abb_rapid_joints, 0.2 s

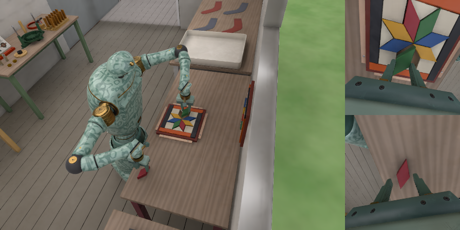R joints 113 93 -105 135 118 -104 -14, 350 -384 60, 0 0 -100, 100 -2 0, 56. L joints 117 28 -108 107 125 -90 12, 481 102 78, -1 1 -100, -100 1 1, 37. Torso joints 219. Base. Camera 822 -946 1242, -26 62 -74, 95 30 -9
T_ROB_R: MoveAbsJ [112.6,92.9,-104.9,134.9,118.3,-104.2,-14.0], vmax, fine, tool0;
T_ROB_R: g_MoveTo 56.1;
T_ROB_L: MoveAbsJ [117.3,28.4,-108.2,107.3,125.4,-90.5,12.3], vmax, fine, tool0;
T_ROB_L: g_MoveTo 37.1;
Set_torso [218.6];
Set_base [0.0,0.0,0.0];

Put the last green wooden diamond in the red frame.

T_ROB_R: MoveAbsJ [112.6,93.2,-104.8,134.6,118.5,-104.4,-14.0], vmax, fine, tool0;
T_ROB_L: g_MoveTo 31.2;
Set_base [0.0,0.1,0.0];
